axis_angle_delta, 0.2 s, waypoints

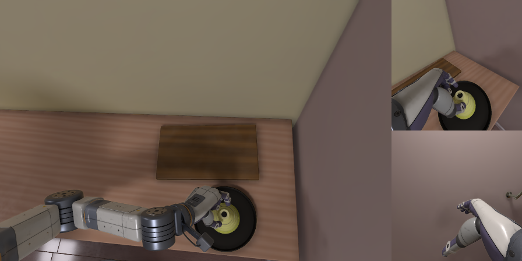R 500 -62 483, 45 89 -8, 89 -44 8, 96, tips 15 -12 123, 21 106 124, 4 106 125, -13 107 122, -28 104 102. L 464 490 103, 42 -8 -90, -20 -98 0, 27, tips 15 -18 124, 15 -76 125, 6 -44 74, -10 -40 65, -22 -40 58. Camera 499 398 858, -20 37 -91, 96 26 -11

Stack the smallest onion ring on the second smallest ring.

right position: 0.0 0.0 0.0; rotation: 0.03 -0.01 -1.00 0.2
left position: -1.2 0.0 2.8; rotation: 0.25 0.97 -0.04 0.1; gripper: 2.8; thumb: 0.0 0.0 0.0; index: 0.0 -0.1 0.0; middle: 0.0 0.0 0.0; ring: 0.0 0.0 0.1; little: 0.1 0.1 0.1
